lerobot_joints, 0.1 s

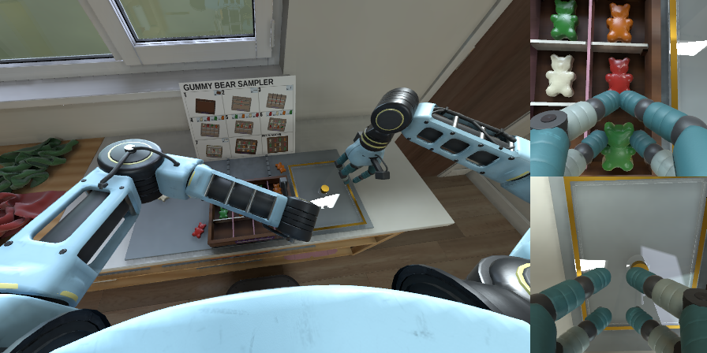R joints 63 75 -64 123 84 -94 -43, 395 -294 159, 0 0 -100, 0 100 0, 11, tips 19 -13 131, 19 14 131, -19 14 131, -19 -14 131. L joints 79 -2 -104 111 -130 91 29, 333 -91 80, 44 -3 -90, 2 -100 5, 0, tips 19 7 131, 19 -6 131, -19 -17 131, -19 17 132. Torso joints 705. Base. Camera 124 -10 593, 56 -6 -83, -11 -99 0
{"right_j1.pos": 63.3, "right_j2.pos": 74.8, "right_j3.pos": -63.6, "right_j4.pos": 123.1, "right_j5.pos": 84.3, "right_j6.pos": -93.9, "right_j7.pos": -43.2, "right_grip.pos": 10, "right_thumb_x.pos": 18.6, "right_thumb_y.pos": -13.4, "right_thumb_z.pos": 130.7, "right_index_x.pos": 18.6, "right_index_y.pos": 13.6, "right_index_z.pos": 130.8, "right_middle_x.pos": -18.6, "right_middle_y.pos": 13.8, "right_middle_z.pos": 131.1, "right_ring_x.pos": -18.6, "right_ring_y.pos": -13.7, "right_ring_z.pos": 130.8, "left_j1.pos": 78.5, "left_j2.pos": -1.6, "left_j3.pos": -104.2, "left_j4.pos": 110.7, "left_j5.pos": -130.1, "left_j6.pos": 91.1, "left_j7.pos": 28.5, "left_grip.pos": 0, "left_thumb_x.pos": 18.7, "left_thumb_y.pos": 7.1, "left_thumb_z.pos": 131.0, "left_index_x.pos": 18.6, "left_index_y.pos": -5.7, "left_index_z.pos": 131.2, "left_middle_x.pos": -18.6, "left_middle_y.pos": -16.5, "left_middle_z.pos": 131.3, "left_ring_x.pos": -18.6, "left_ring_y.pos": 17.3, "left_ring_z.pos": 131.6, "t1.pos": 705.0, "forward.pos": 0.0, "left.pos": 0.0, "turn_left.pos": 0.0}

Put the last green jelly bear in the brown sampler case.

{"right_j1.pos": 63.2, "right_j2.pos": 74.8, "right_j3.pos": -63.6, "right_j4.pos": 123.1, "right_j5.pos": 84.3, "right_j6.pos": -93.9, "right_j7.pos": -43.3, "right_grip.pos": 10, "right_thumb_x.pos": 18.6, "right_thumb_y.pos": -13.1, "right_thumb_z.pos": 130.7, "right_index_x.pos": 18.6, "right_index_y.pos": 13.0, "right_index_z.pos": 130.8, "right_middle_x.pos": -18.6, "right_middle_y.pos": 13.3, "right_middle_z.pos": 131.0, "right_ring_x.pos": -18.6, "right_ring_y.pos": -13.3, "right_ring_z.pos": 130.7, "left_j1.pos": 77.0, "left_j2.pos": -1.8, "left_j3.pos": -106.5, "left_j4.pos": 109.1, "left_j5.pos": -132.3, "left_j6.pos": 89.0, "left_j7.pos": 29.0, "left_grip.pos": 0, "left_thumb_x.pos": 18.8, "left_thumb_y.pos": 4.6, "left_thumb_z.pos": 129.9, "left_index_x.pos": 18.6, "left_index_y.pos": -0.8, "left_index_z.pos": 129.2, "left_middle_x.pos": -18.6, "left_middle_y.pos": -10.4, "left_middle_z.pos": 129.4, "left_ring_x.pos": -18.6, "left_ring_y.pos": 10.3, "left_ring_z.pos": 129.7, "t1.pos": 705.0, "forward.pos": 0.0, "left.pos": 0.1, "turn_left.pos": 0.0}
